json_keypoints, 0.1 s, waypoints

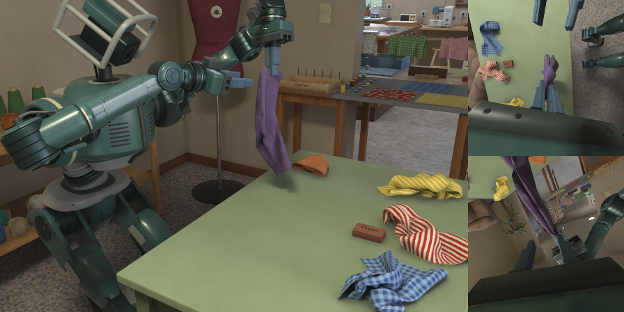R 460 42 1152, 34 93 -17, -91 37 17, 43. L 484 154 1155, 14 -25 -96, -93 31 -21, 6. Base. Camera 1036 -873 1362, -51 78 -35, 84 54 -2
{"right": {"points": [419.6, -69.3, 1171.8, 489.1, 30.3, 1146.5, 431.6, 53.3, 1157.2]}, "left": {"points": [467.3, 183.8, 1270.0, 471.5, 158.3, 1152.0, 495.7, 150.0, 1157.6]}, "base": [0.0, 0.0, 0.000]}

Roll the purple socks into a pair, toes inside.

{"right": {"points": [421.9, -52.1, 1175.3, 485.2, 51.0, 1147.6, 427.0, 71.0, 1160.3]}, "left": {"points": [462.7, 178.3, 1276.1, 466.8, 149.6, 1158.9, 492.2, 142.7, 1164.6]}, "base": [0.0, 0.3, 0.000]}
